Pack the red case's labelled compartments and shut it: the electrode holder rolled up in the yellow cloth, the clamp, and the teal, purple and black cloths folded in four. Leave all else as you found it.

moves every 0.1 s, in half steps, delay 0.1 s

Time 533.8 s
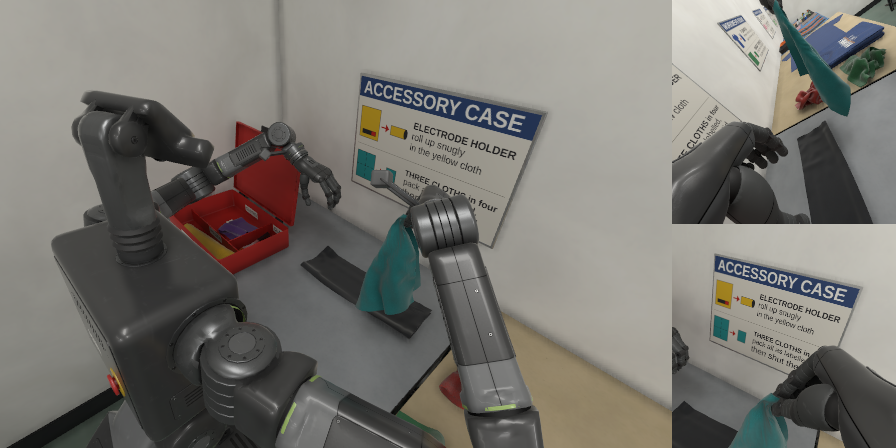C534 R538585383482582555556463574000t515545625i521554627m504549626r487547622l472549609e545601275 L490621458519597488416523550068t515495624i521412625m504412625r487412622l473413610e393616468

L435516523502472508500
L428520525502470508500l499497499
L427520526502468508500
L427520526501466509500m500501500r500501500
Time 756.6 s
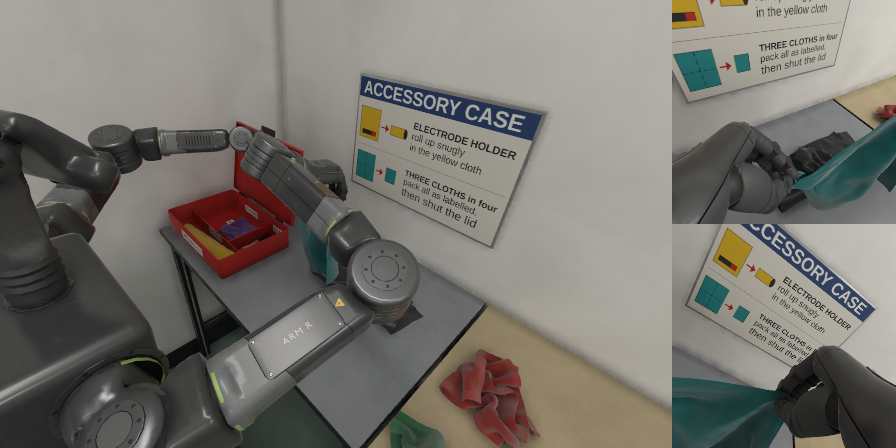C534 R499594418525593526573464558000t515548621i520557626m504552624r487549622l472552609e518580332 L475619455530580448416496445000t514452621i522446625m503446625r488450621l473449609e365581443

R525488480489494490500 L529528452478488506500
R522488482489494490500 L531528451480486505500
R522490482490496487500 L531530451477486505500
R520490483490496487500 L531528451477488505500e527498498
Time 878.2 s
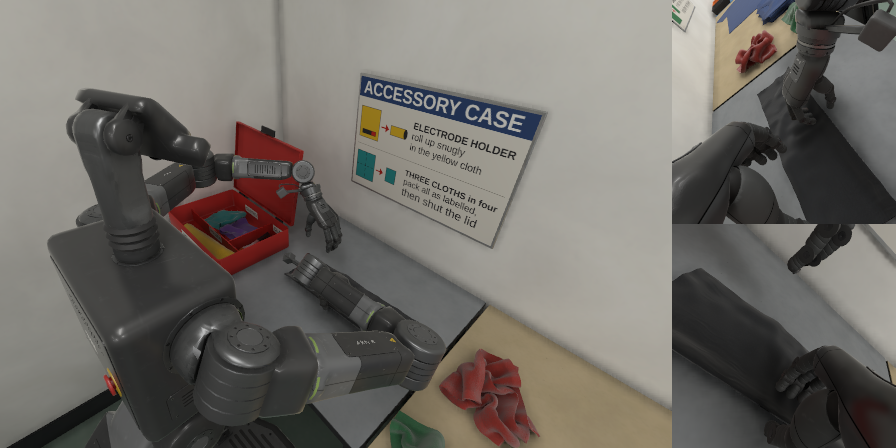C534 R504685421500600500566500575034t515522625i521571625m504571625r488572622l472575610e540634343 L492655457493600506425491566079t514501624i521406625m504406626r487406622l472404607e403601467

R499514498
R502508499
R501504497
R501504497
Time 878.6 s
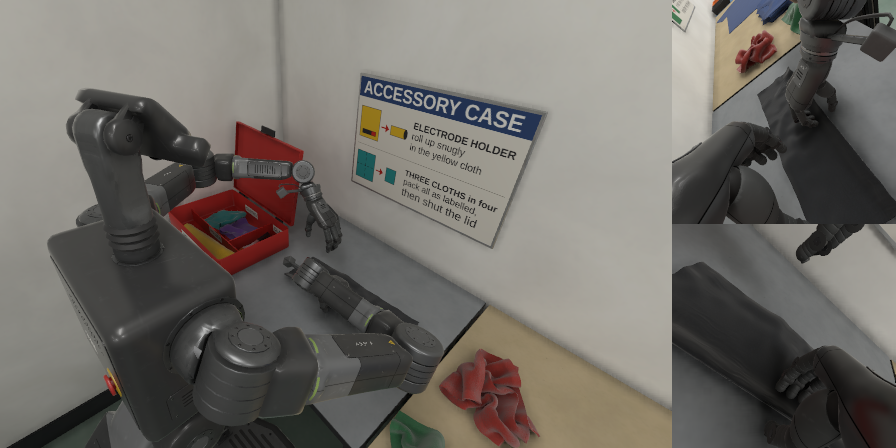C534 R504687421500600500566499576034t515522625i521571625m504571625r488572622l472575610e540635342 L492655457493600506425491566079t514501624i521406625m504406626r487406622l472404607e403601467

hold
hold
Ri500501500
Ri499502500m500501501
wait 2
Rt500502499i500501500m500501500r500496500l500496500
Rt500508499i500497500m500499500r500494500l500494500
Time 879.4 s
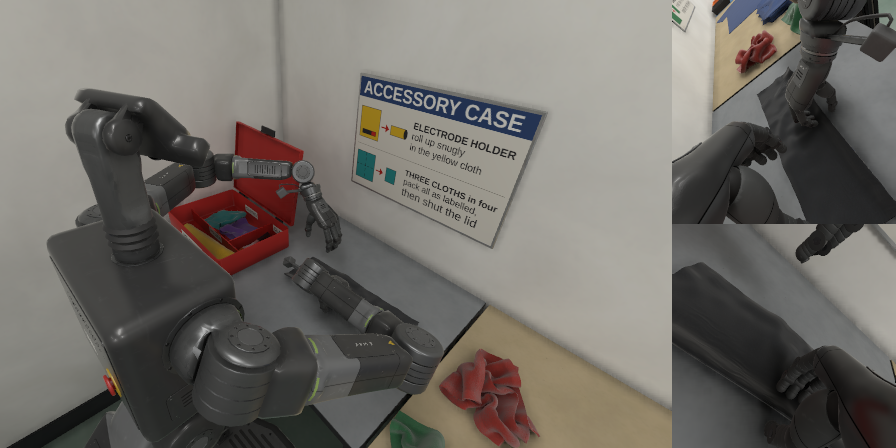C534 R504687421501600501565499576033t515522624i520571625m504570625r488572622l472574610e540635342 L492655457493600506425491566079t514501624i521406625m504406626r487406622l472404607e403602466

Rt501515497i500494499m500497499
R498504497t502519495i500491498m500495499
Rt500495501i500500501m500500501r500503500l500502500
hold
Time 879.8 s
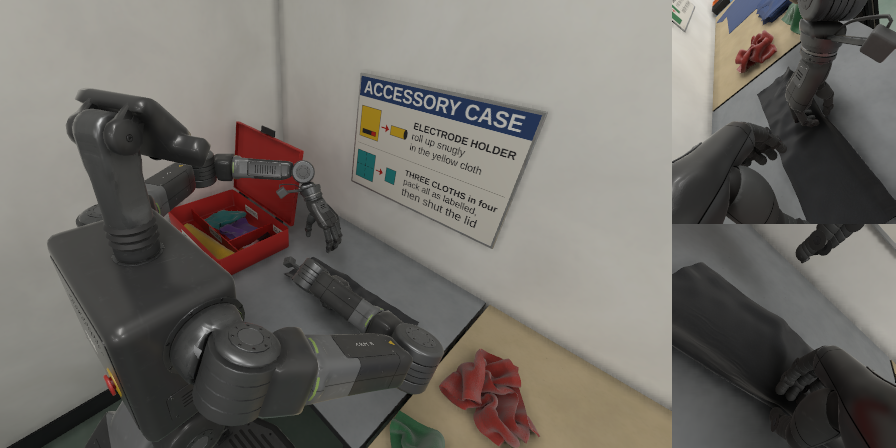C534 R504687421501600501566499575014t516537621i521566624m504567624r488567622l472569610e540635342 L492655457493600506425491566079t514501624i521406625m504406626r487406622l472404607e403601467

Rt499491503r500499500l500499500
R501504497t500503500i500501500m500499500r500495500l500496500
R502504499t501513497i500497499m500498499
R503504501t499500500i501499500m500498500r500499500l501499500
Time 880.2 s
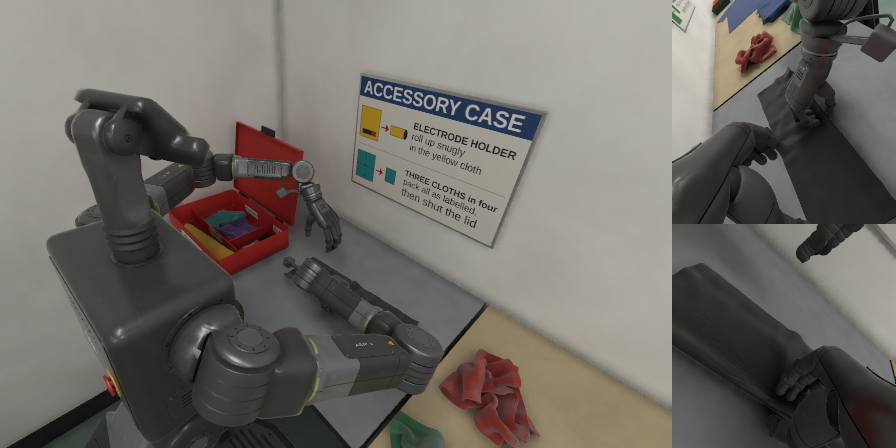C534 R504687421501600501566499576019t516532623i520566625m504567625r488565622l472567610e540635342 L492655457493600506425491566079t514501624i521406625m504406626r487406622l472404607e403601466

Rt499498501i501498501m500497501r500499500l501498500
R502502499t499496502m500497501
Rt500501501i500498501m500496501r500497500l500496500
Rt500503499m500499500r500495500l500496500
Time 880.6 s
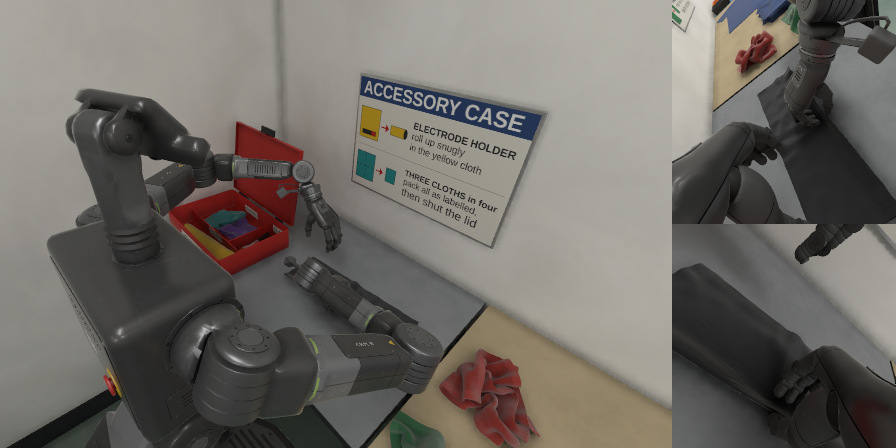C534 R505687422501600501566499575017t515531625i521562625m504564625r488563622l473565610e540635342 L492655457493600506425491566079t514501624i521406625m504406626r487406622l472404607e403601467

R499504498t501512496i500495498m500497499r500495500l500495500
R500504500t502520493i500490497m500495498r500495500
Rt502520493i499489496m500494498
R499502498t501513495
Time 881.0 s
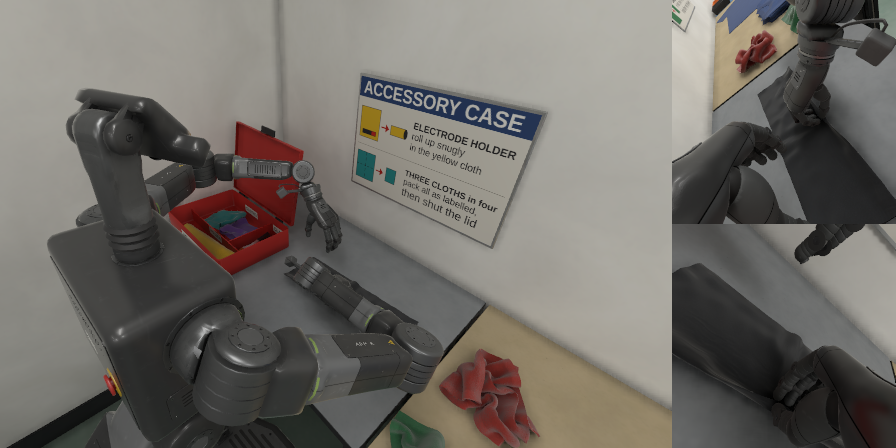C534 R505687422501600501566499575000t516543621i521558624m504559624r488557622l473560610e540635343 L492655457493600506425491566079t514501624i521406625m504406626r487406622l472404607e403601467

R499502498l500499500
R502502499t502511495i500491497m500497499r500499500l500498500
R503502501
hold
R502504499t502512495m500497499
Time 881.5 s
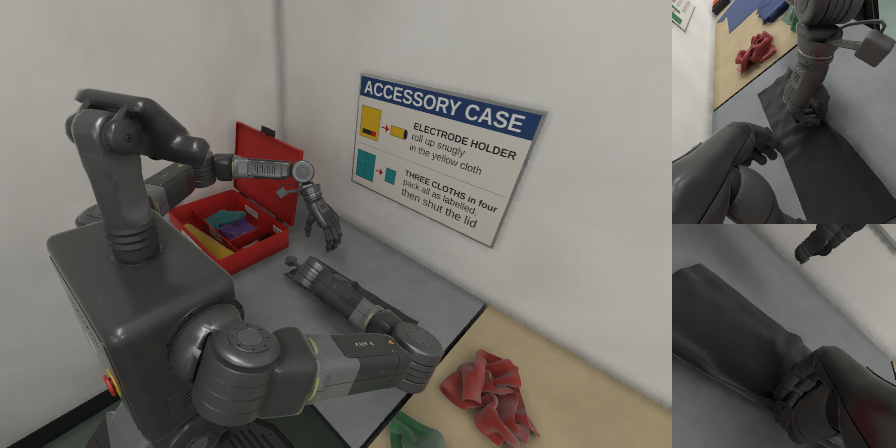C534 R505687422500600500566499576000t516544621i521558624m504558624r488556622l473558610e540635343 L492655457493600506425491566079t514501624i521406625m504406626r487406622l472404607e403601467

Rr500499500
R502502499l500499500
Ri499491497m500497499
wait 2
Rt502513495i500490497m500496499
R501496497502500499500
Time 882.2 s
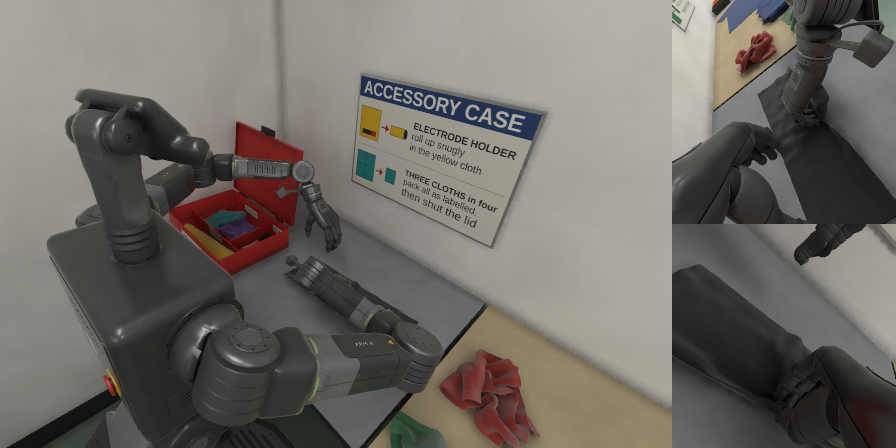C534 R505687423500600500565500576000t515544621i520558624m504558624r488555622l473557610e540635343 L492655457493600506425491566079t514501624i521406625m504406626r487406622l472404607e403602466

R501492497504500495500r500499500l500499500
R500486496508502493500t502514494i499489496m501496498
R497478495511502491500m501495498r500498500
R497474495512500488500l500499500
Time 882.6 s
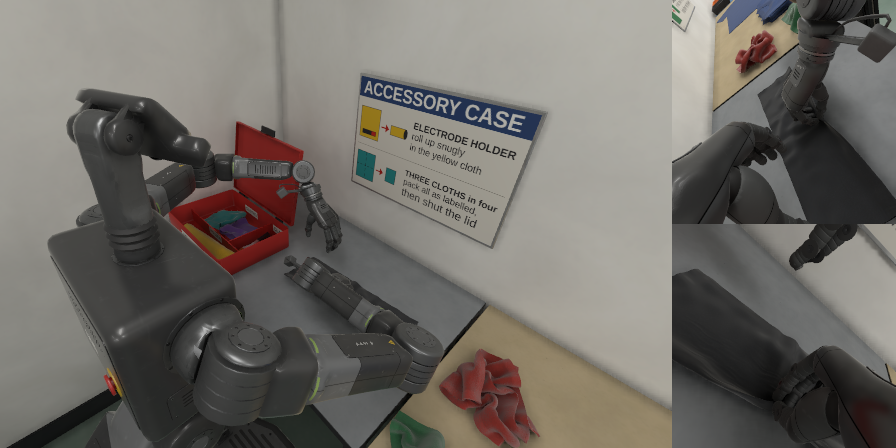C534 R505685423503600504566494575000t516544622i521557625m504558624r488554622l472556610e540635342 L492655457493600506425491566079t514501624i521406625m504406626r487406622l472404607e403602467

R497474495513500487500
R498476497516500488500
R497482495516500488500i500489496
R497484495516500488500
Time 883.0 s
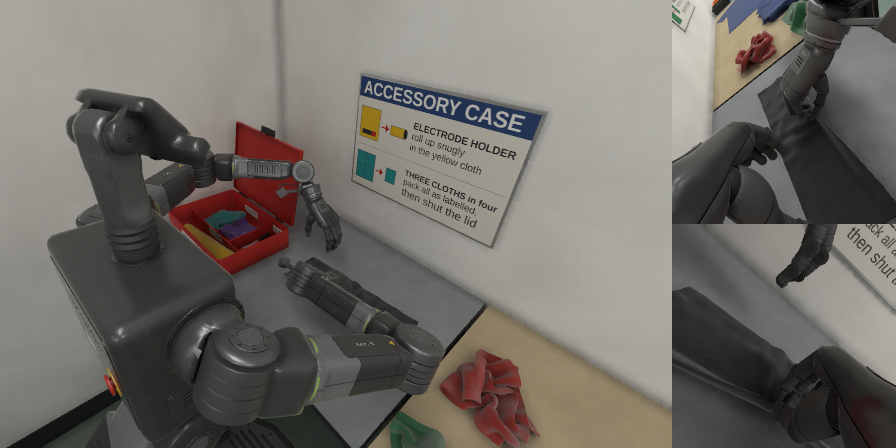C534 R505680422513598516565479573000t516544622i520557625m504558625r488553622l472555610e540635342 L492655457493600506425491566079t514501624i521406625m504406626r487406622l472404607e403601467

R497486495516500488500
R497486495516498488500e502500496
R497486495516498488500e502498496
R497486495516500488500e501502497
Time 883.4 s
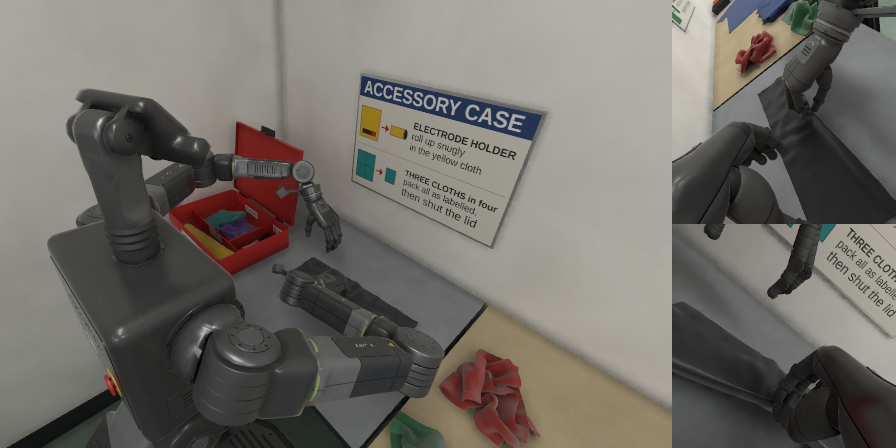C534 R505678422521594526562467571000t516544622i521557625m504558625r488553622l472555610e540636341 L492655457493600506425491566079t514501624i521406625m504406626r487406622l472404607e403602467

R497486495517500490500
R497488495517498490500
R500486496516498488500
R500488496516500488500
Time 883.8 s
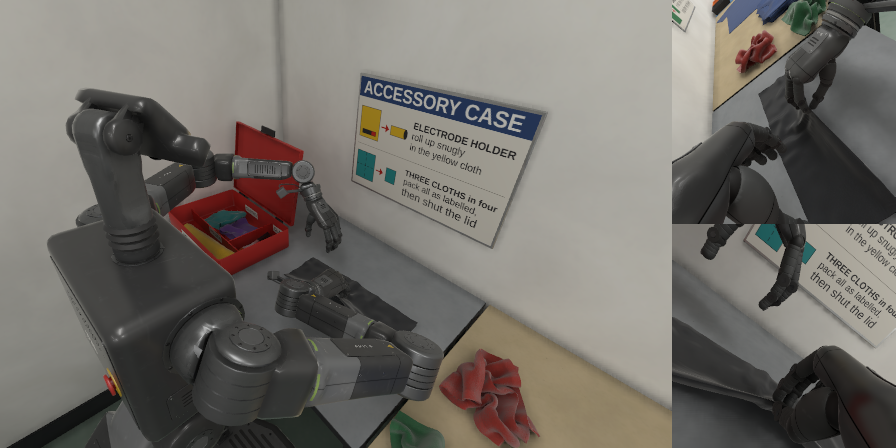C534 R505675422528589537558454567000t516544621i521557625m504558625r488553622l472555610e540637340 L492655457493600506425491566079t514501624i521406625m504406626r487406622l472404607e403601466

R498488497514500489500
R497490495513500490500
R498490497510500494500
R498494497507500496500
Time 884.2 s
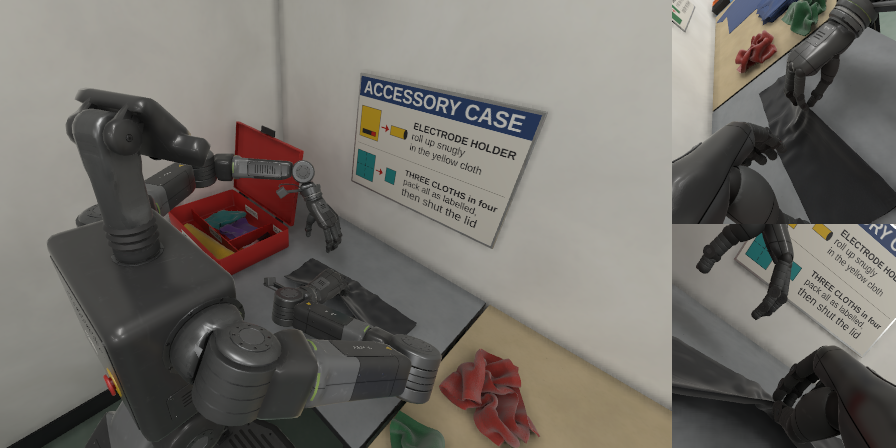C534 R505673422534582546554443562000t516544621i521557625m504558625r488553622l472555610e540638339 L492655457493600506425491566079t514501624i521406625m504406626r487406622l472404607e403601466

hold
hold
hold
R499502498e502494503
R498508497498500501500
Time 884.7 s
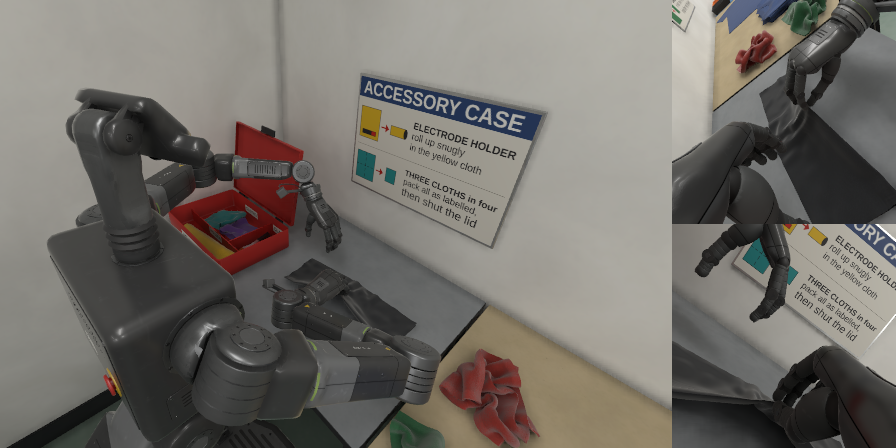C534 R505672422535581547554441561000t516544621i521557625m504558625r488553622l472555610e540638339 L492655457493600506425491566079t514501624i521406625m504406626r487406622l472404607e403601466

R498516497497500502500
R495524496496498505500
R494526494496498505500
R496526493496500505500
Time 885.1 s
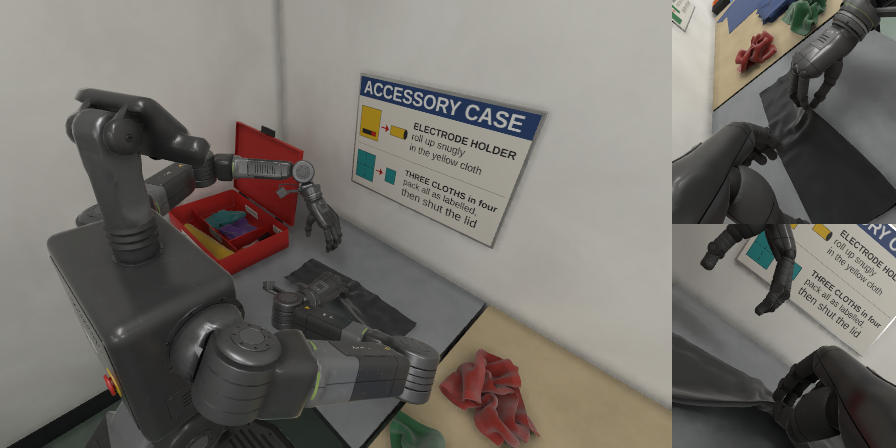C534 R504676421533582546554443562000t516544621i521557625m504558625r488553622l472555610e539639339 L492655457493600506425491566079t514501624i521406625m504406626r487406622l472404607e403601466

R496526493494500506500
R494526494494500506500
R496520493495500503500
R497512495495500503500e499498503
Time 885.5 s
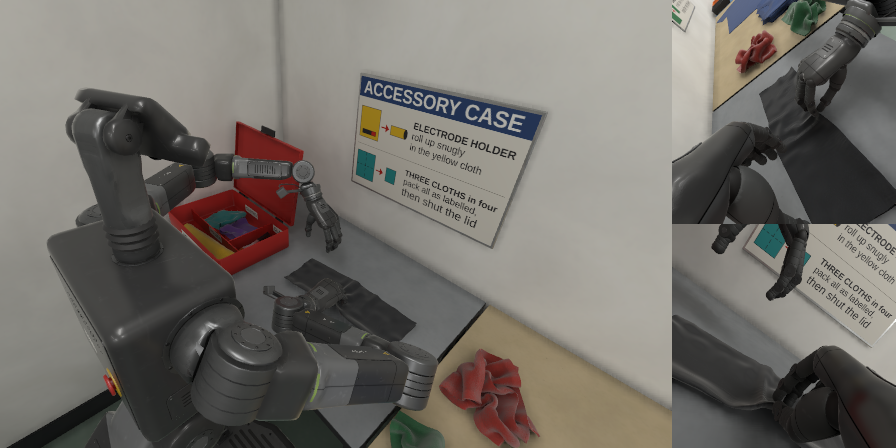C534 R503682420530585543556448564000t516544621i521557625m504558625r488553622l472555610e538642338 L492655457493600506425491566079t514501624i521406625m504406626r487406622l472404607e403601466

R498502497t501508497i500493497m500497499r500502500l500502500
R497494499t500497501i500499499m499500500r500506500l500505500
R498492497t499484503i500508501m500508501r500513500l500512500
R498490497t499488503i500504501m500503500r500506500l500506500
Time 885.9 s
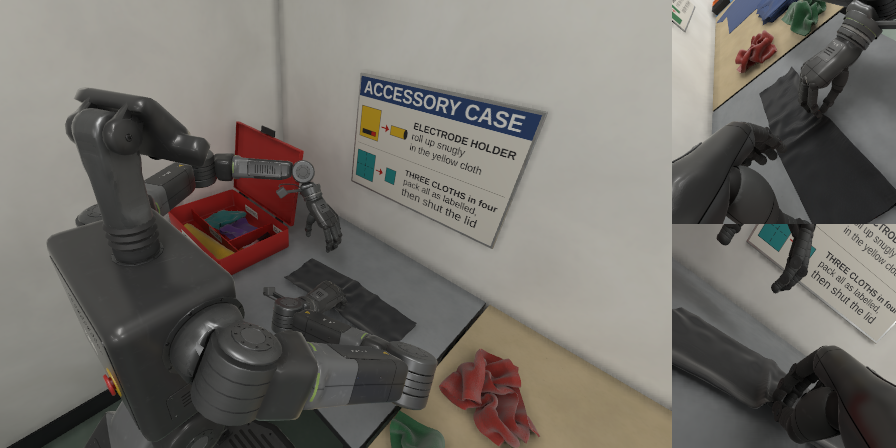C534 R503683420529587541557450565000t516544622i521557625m504558625r488555622l472557610e538641338 L492655457493600506425491566079t514501624i521406625m504406626r487406622l472404607e403601466

R497490495t499486502i500509501m500507500r500508500l501507499
R497490495t500497500i500502500m500501500r500501500l500502499
R498490497t500493500i500507500m500506500r500507500l500507500
R500490496t500492500i500508500m500509500r500509500l500509500
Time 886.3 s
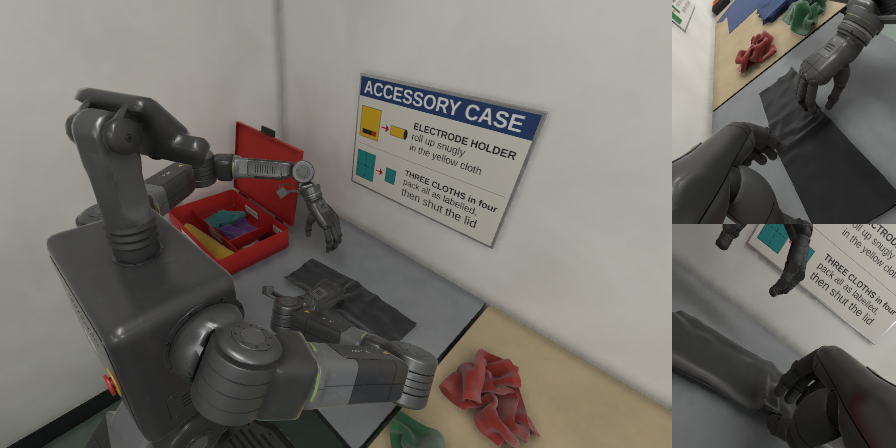C534 R502681419529587541557450565021t515529624i521565625m504565625r488565622l473567609e539641338 L492655457493600506425491566079t514501624i521406625m504406626r487406622l472404607e403601466

R503484489499498505500t500492500i500508500l500508500
R509474483497496511500t500499500i500501500m500501500r500500499l500501500
R517464478493494516500t500497500i500502500m500502500r500502500l500502500
R521456473491492520500l500502500e538452454
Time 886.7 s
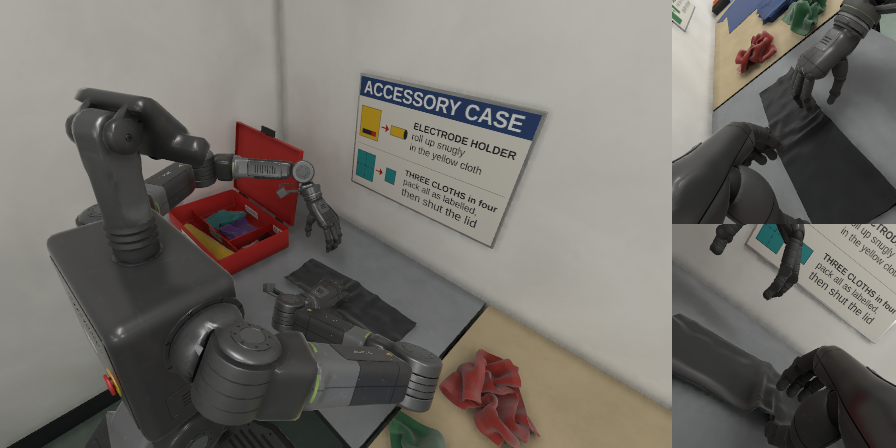C534 R503679417525588540558453567036t515522624i521572626m504572625r488573622l472575609e541639335 L492655457493600506425491566079t514501624i521406625m504406626r487406622l472404607e403601466

R527448467491490524500i500503500m500503500l500503500e542440437
R534446463490490527500e540436422
R541450459492492526500e532438410
R545454459494494525500e524440404
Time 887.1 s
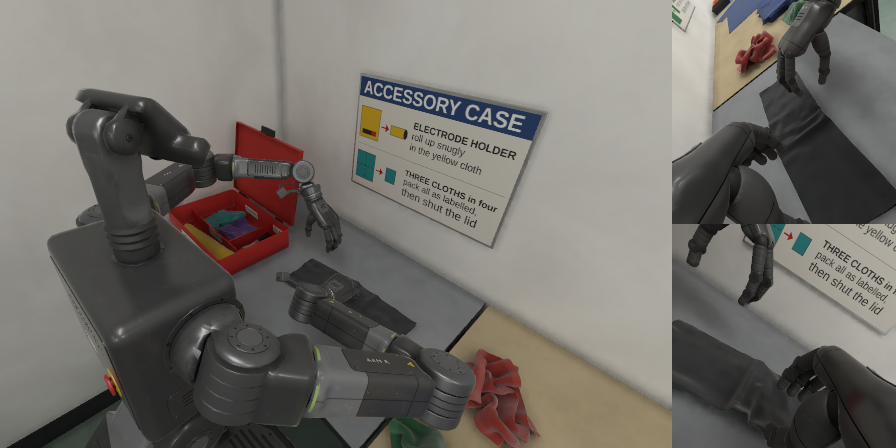C534 R508669411508593535560467573039t515520624i521574626m504574625r487574622l472577609e548628323 L492655457493600506425491566079t514501624i521406625m504406626r487406622l472404607e403601467

R551458457494496525500e515440400
R554460458495496526500
R556462457495496526500
R559460458495496526500
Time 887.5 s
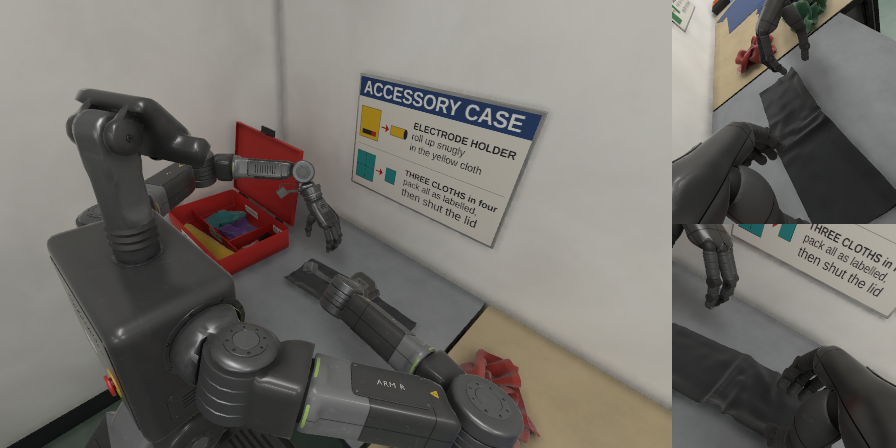C534 R519660401487594531562483577040t515520624i521574626m504574625r487575622l472577609e551613297 L492655457493600506425491566079t514501624i521406625m504406626r487406622l472404607e403602467

R559460458494496525500
R555460460494496525500
R554462458494496525500
R554462458495496526500
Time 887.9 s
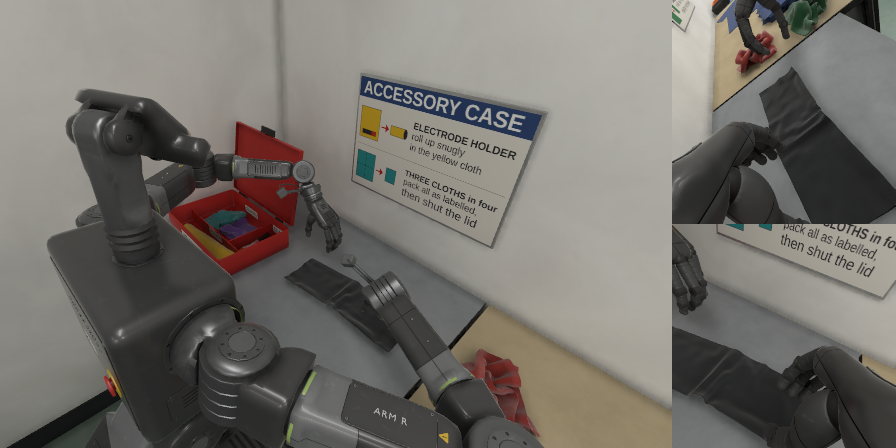C534 R531652393470592526561498579040t515520624i521574626m504574625r487575622l472577609e548606282 L492655457493600506425491566079t514501624i521406625m504406626r487406622l472404607e403602466

R551464460494496525500
R545466466495496522500
R536472471497496518500
R524478478498496513500
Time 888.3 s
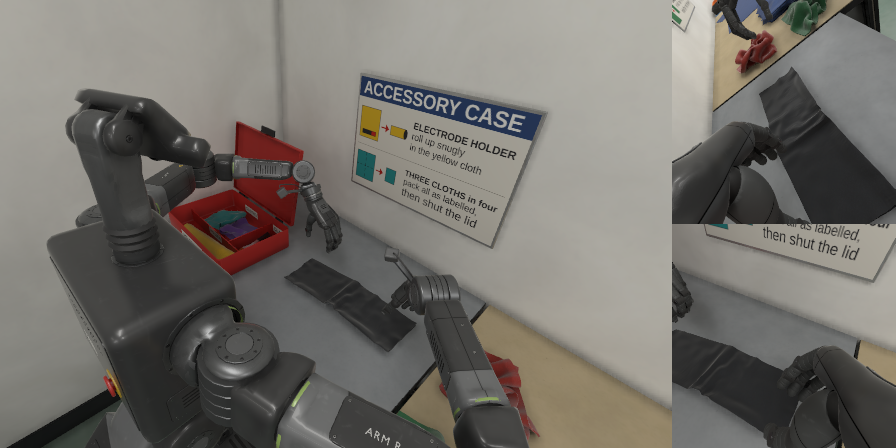C534 R541645385454586522559511580040t515520624i521574626m504574625r487575622l472577609e545604275 L492655457493600506425491566079t514501624i521406625m504406626r487406622l472404607e403602466

R512488488
R501494497499498503500
hold
hold
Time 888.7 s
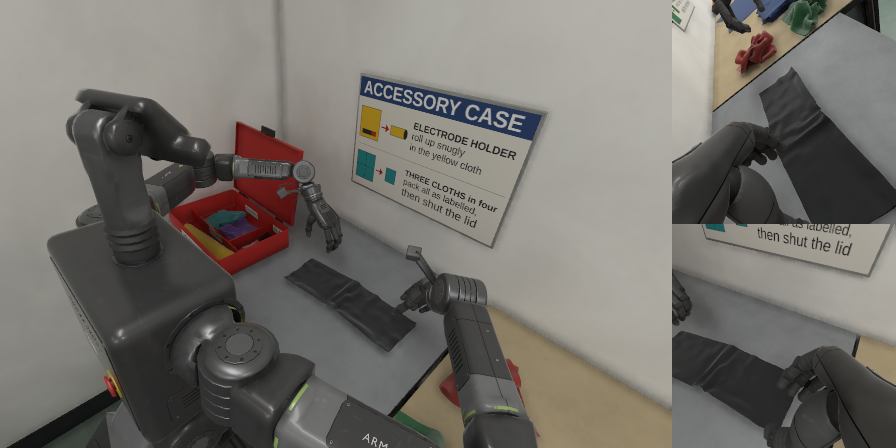C534 R544643383450584521557514581040t515520624i521574626m504574625r487575622l472577609e544603274 L492655457493600506425491566079t514501624i521406625m504406626r487406622l472404607e403602466

R497498499
L499500494t501501500i500499500m500499500r500499500l500499500
L502504485499500498500
L507512473t500502500i500498500m500498500r500498500l500498499
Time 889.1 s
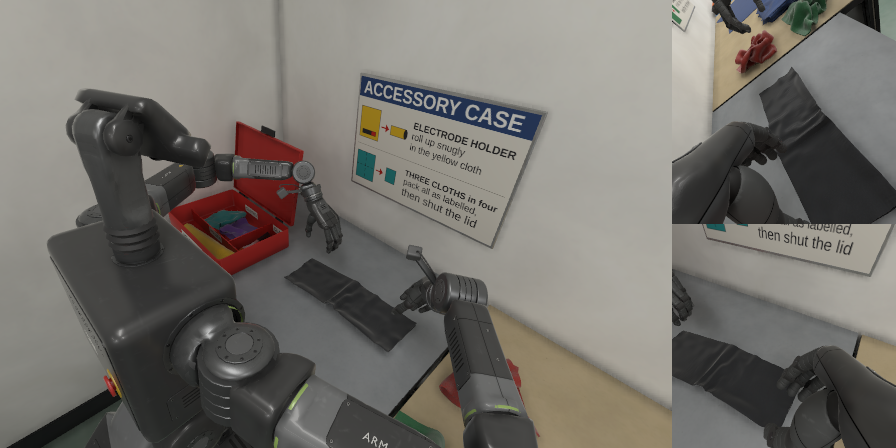C534 R544643383450584521557514581040t515520624i521574626m504574625r487575622l472577609e544603274 L493656456493600506425491566081t515501624i521405625m504406626r487405622l472405607e403602466

L512516462498500497500l500498499
L515522456498500497500t500502500i500498500m500497500r500497499l500497499
R497498499 L516524453498500497500i500498500
L516524449498500497500t500502500i500497500m500497500r500497500l500496498
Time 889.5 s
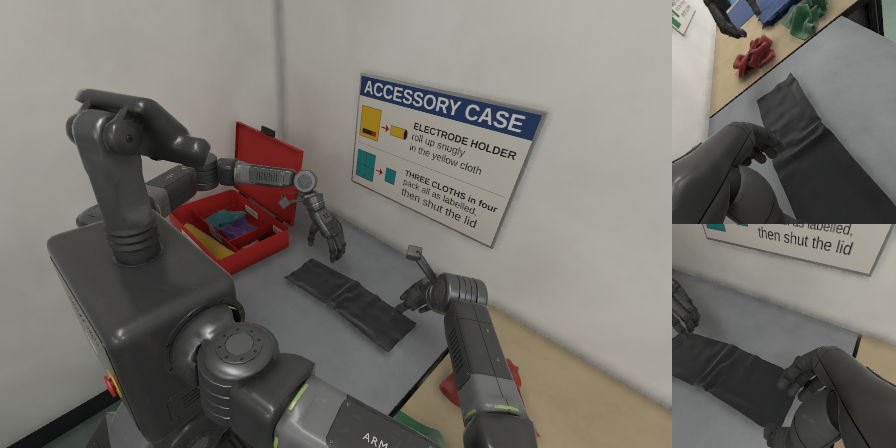C534 R544643383450584521557514581040t515520624i521574626m504574625r487575622l472577609e544603274 L496660447495600504425493566086t515504624i521403625m504403626r487402621l472403606e405605466

L517524447497500495500t500502500l500498499e519508496
L517524447t500503500i500498500m501497500r500498500l500498499
L517524447498500497500
L517526447497500495500t500502500i500498500m500498500r501498500l500498499
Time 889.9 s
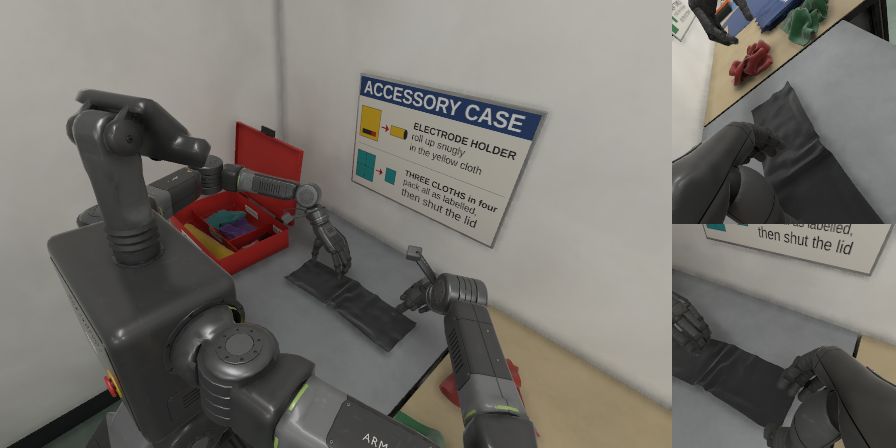C534 R544643383450584521557514581040t515520624i521574626m504574625r487575622l472577609e544603274 L500666436497600503425496566092t515507624i521400625m504400626r487400622l472400605e410606465

L515530451
L513534455498500497500r500499500
L512540458498500497500
L511542463496500498500
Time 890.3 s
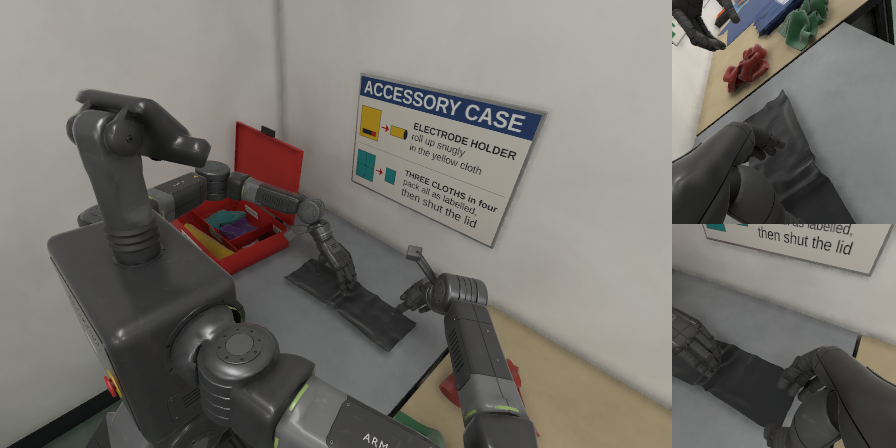C534 R544643383450584521557514581040t515520624i521574626m504574625r487575622l472577609e544603274 L504673427500600501425499566094t515508624i521398625m504399626r487398622l472399604e414611463

L507544473498500497500
L503538482e510518494
L498532489499500498500e509512495
L498520497
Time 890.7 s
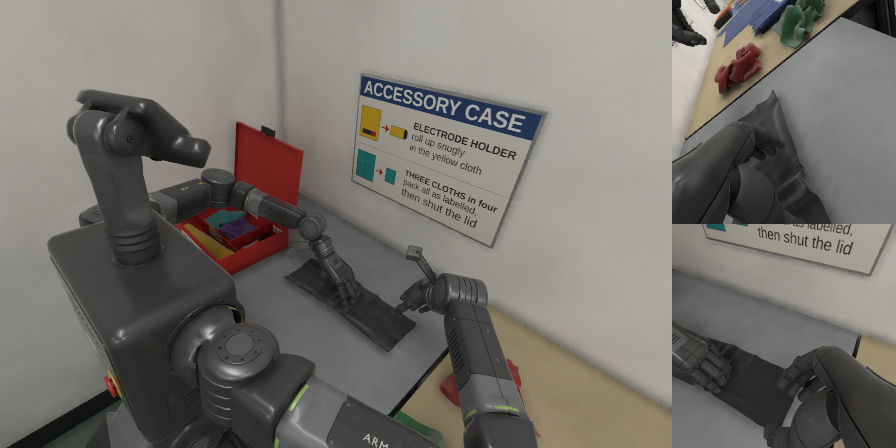C534 R544643383450584521557514581040t515520624i521574626m504574625r487575622l472577609e544604274 L505681422501600500425501566094t515508624i521398625m504399626r487398622l472399604e416615462

hold
hold
L498498501
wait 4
L497496502
hold
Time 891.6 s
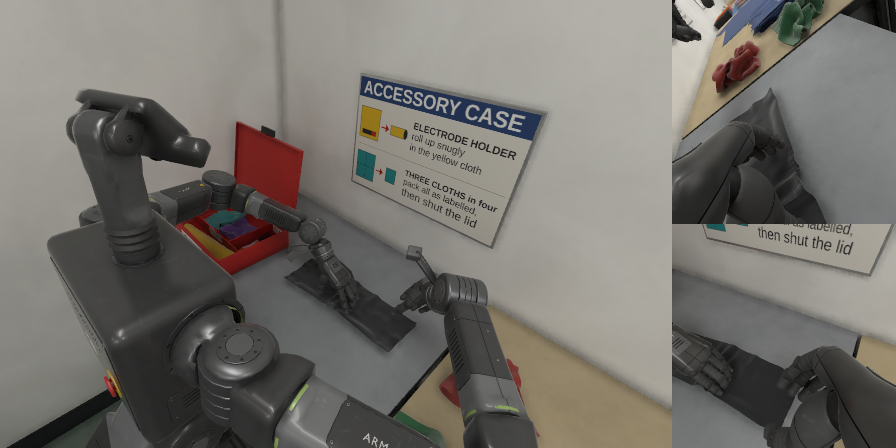C534 R544643383450584521557514581040t515520624i521574626m504574625r487575622l472577609e544603274 L505683422501600499425501566094t515508624i521398625m504399626r487398622l472399604e416616462

hold
hold
L497504499
L497514499
L497518499
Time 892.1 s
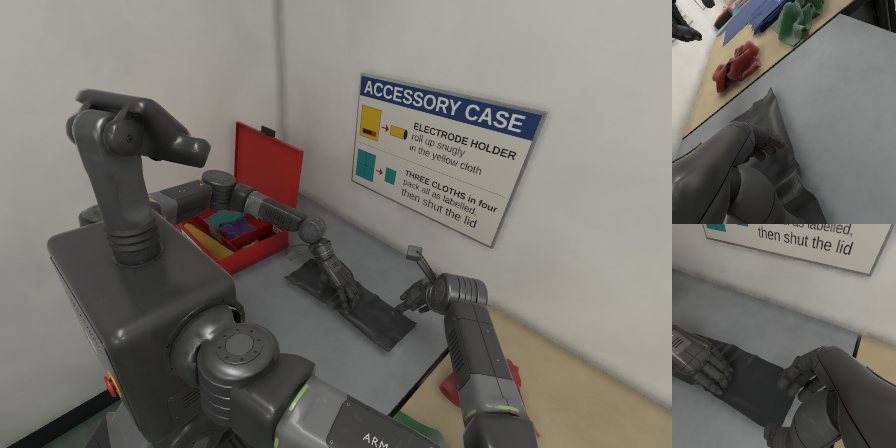C534 R544643383450584521557514581040t515520624i521574626m504574625r487575622l472577609e544603274 L505683422501600499425501566094t515508624i521398625m504399626r487398622l472399604e416616462

L498512501
L497506499
L497504499
L497506499
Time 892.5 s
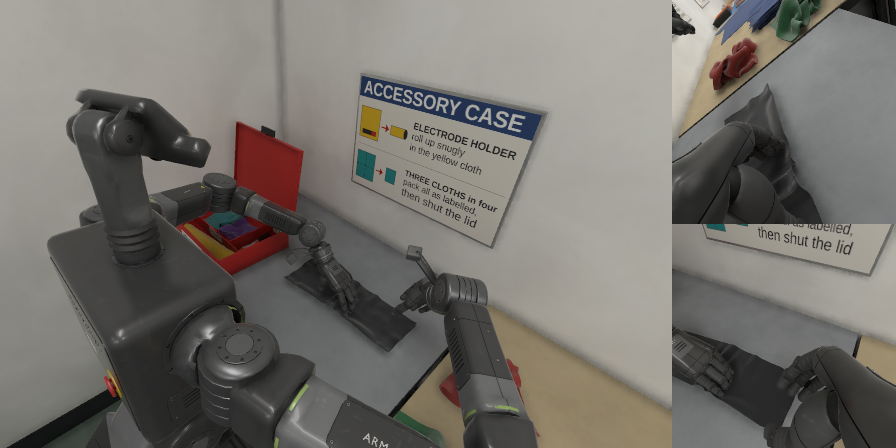C534 R544643383450584521557514581040t515520624i521574626m504574625r487575622l472577609e544603274 L505686422501600499425501566094t515508624i521398625m504399626r487398622l472399604e416618461

L499506498
L499506498
hold
hold
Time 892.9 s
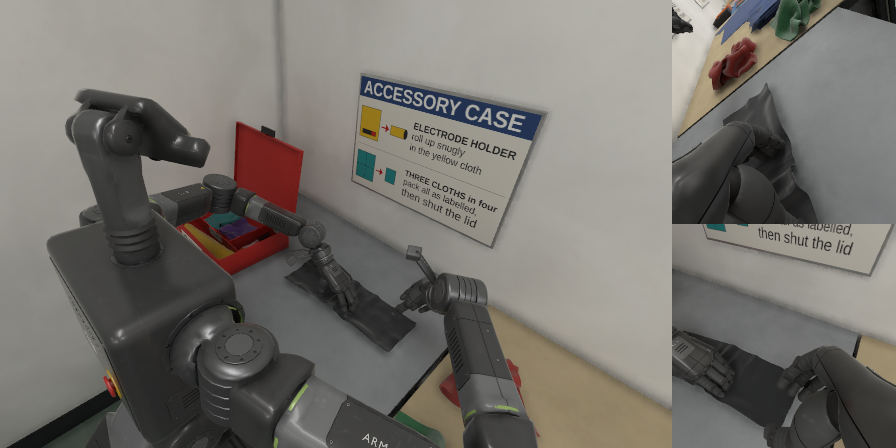C534 R544643382450584521557514581040t515520624i521574626m504574625r487575622l472577609e544603274 L505687422502600499425502566095t515509624i521398625m504400625r487398622l472399604e416619461

Lm500498500
Lt500498500
Lm501498500
Lm501497500
Lt501497501
hold
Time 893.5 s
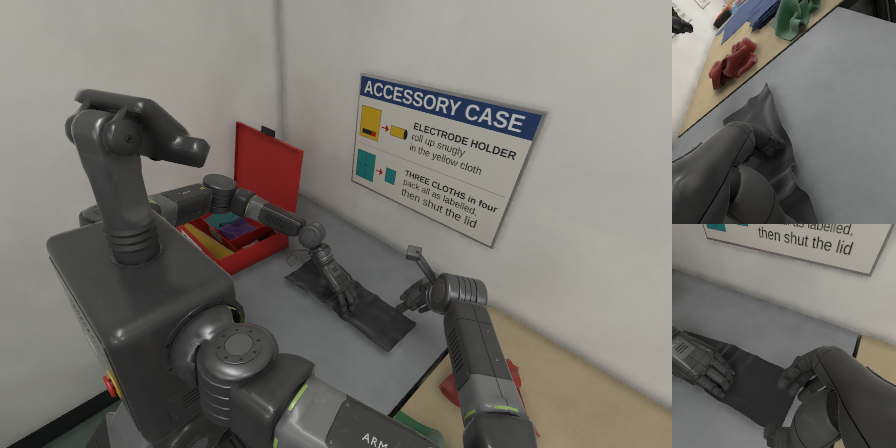C534 R544643383450584521557514581040t515520624i521574626m504574625r487575622l472577609e544603274 L505687422502600499425502566095t515509624i521398625m504399625r487398622l472399604e416619461

L497506499
Li499500500
Lt500496501
Lm500497500
Li500501500
Lm499497500
hold
Li500501500m499500500r500502500l500502501
L497504499t500492502i500503501m500502501r500506500l500505503
Lt500487503i500506502m500504501r500506500
Lt500480503i500510502m500506501
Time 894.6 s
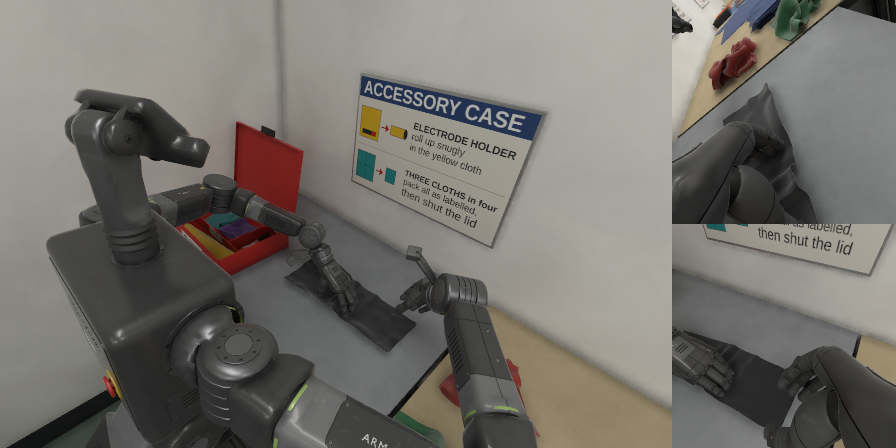C534 R544643382450584521557514581040t515520624i521574626m504574625r487575622l472577609e544603274 L505687422502600499425502566091t515506625i521401626m504399625r487403622l472404606e416619461

Lt501478502i500510501m500507500
Li500508501m500505500
Lt501485500i500506500m500503500r500501500l500499500
L497506499t501486499i500505500m500503500r500503500l500501500
